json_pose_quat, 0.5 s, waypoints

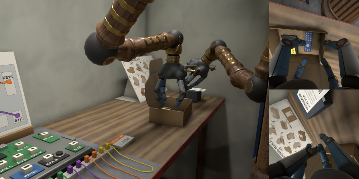R 703 -358 140, 63 17 -76, -55 78 -29, 0, tips 0 27 160, 32 5 189, -1 35 190, -32 4 190. L 525 -96 114, 1 0 -100, -100 10 -1, 83, tips 0 51 180, 53 1 180, 0 -51 180, -52 -1 179. Base. Camera -272 620 401, 82 -53 -22, -54 -84 1
{"right": {"position": [0.703, -0.358, 0.140], "rotation": [0.348, -0.328, 0.878, -0.034], "gripper": 0.000, "thumb": [0.000, 0.027, 0.160], "index": [0.032, 0.005, 0.189], "middle": [-0.001, 0.035, 0.190], "ring": [-0.032, 0.004, 0.190]}, "left": {"position": [0.525, -0.096, 0.114], "rotation": [0.002, -0.672, 0.741, -0.004], "gripper": 0.083, "thumb": [0.000, 0.051, 0.180], "index": [0.053, 0.001, 0.180], "middle": [0.000, -0.051, 0.180], "ring": [-0.052, -0.001, 0.179]}, "base": [0.000, 0.000, 0.000]}

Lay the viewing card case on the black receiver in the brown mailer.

{"right": {"position": [0.703, -0.358, 0.141], "rotation": [0.347, -0.328, 0.878, -0.035], "thumb": [0.000, 0.029, 0.159], "index": [0.033, 0.005, 0.190], "middle": [-0.001, 0.034, 0.190]}, "left": {"position": [0.445, -0.005, 0.107], "rotation": [-0.002, -0.823, 0.568, 0.001], "gripper": 0.091, "thumb": [0.000, 0.056, 0.179], "index": [0.056, 0.000, 0.179], "middle": [0.000, -0.056, 0.179], "ring": [-0.056, 0.000, 0.179]}}
